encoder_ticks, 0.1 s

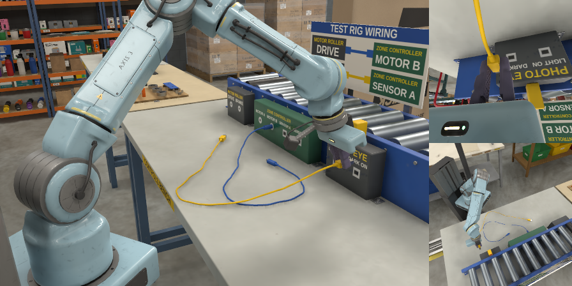R joints 10 41 -54 101 42 51 -64, 459 -403 107, 25 -21 -95, 63 78 -1, 14. Torso joints 483. Base. Camera -348 -551 448, 81 46 -35, 48 -88 -4
2165,2516,1435,3203,2528,2632,1316,14,483,0,0,2048

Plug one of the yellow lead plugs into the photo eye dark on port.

2167,2533,1448,3198,2546,2619,1318,0,483,0,0,2048
